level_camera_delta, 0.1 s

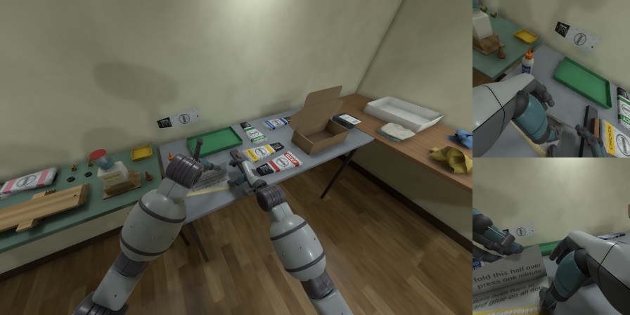R -22 589 508, -67 63 39, 13 -42 90, 71, tips 23 13 151, 30 105 155, 6 105 155. L -112 522 483, 58 66 48, 81 -37 -46, 49, tips 21 -23 153, 30 -92 155, 6 -92 154. Camera 624, 0 69 72, 100 0 0

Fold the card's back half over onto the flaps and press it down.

R503512501502499497513t477488496i500501500 L483518475499500500500t500500500i500500500m500500500
